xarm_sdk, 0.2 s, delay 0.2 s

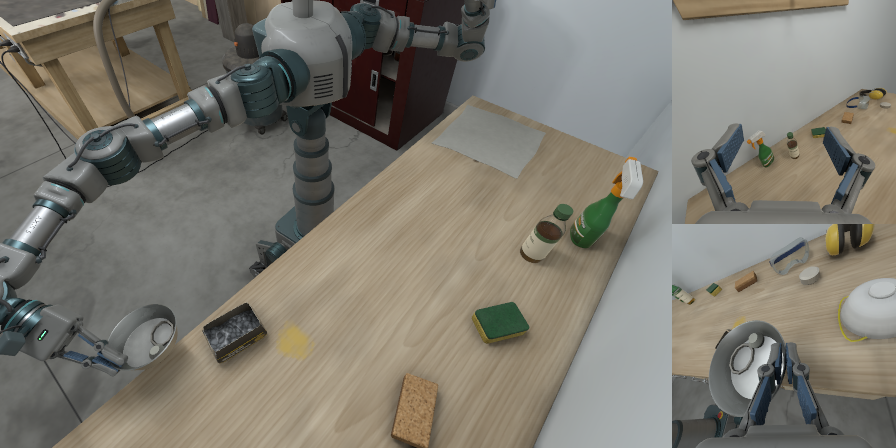R 241 -811 1011, 84 26 -47, 8 -93 -36, 5. L 463 133 1371, 79 -61 -7, -60 -76 -24, 96. Base. Camera 655 -752 1632, -37 51 -77, 80 60 1
right.set_servo_cartesian([240.7, -811.0, 1011.2, -142.5, -53.5, -26.7])
right.set_gripper_position(44)
left.set_servo_cartesian([463.5, 132.9, 1370.8, -106.6, -75.2, -111.5])
left.set_gripper_position(850)
base.move(0.0, 0.0, 0.0)

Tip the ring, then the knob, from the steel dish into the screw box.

right.set_servo_cartesian([239.5, -812.1, 1010.2, -138.6, -55.9, -29.9])
right.set_gripper_position(0)
left.set_servo_cartesian([463.3, 132.8, 1370.8, -106.5, -75.2, -111.6])
base.move(0.0, -0.1, 0.0)
